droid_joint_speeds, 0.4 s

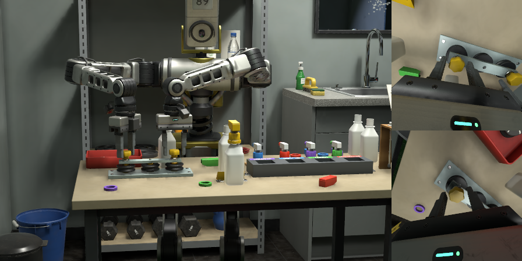R joints 98 47 -103 93 -85 83 -15, 480 -238 76, 0 0 -100, -87 50 0, 48. L joints 103 -7 -112 67 -68 74 80, 457 -84 76, 0 0 -100, 21 -98 0, 48. Torso joints 342. Base. Camera 2453 14 464, -99 -1 -16, -1 100 0

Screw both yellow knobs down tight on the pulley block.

[-0.02, 0.01, 0.04, 0.00, 0.00, 0.01, -2.10, 0.56, 0.12, -0.05, -0.18, 0.01, 0.21, -0.12, 2.02, 0.56, -0.001, 0.000, 0.000, 0.000]
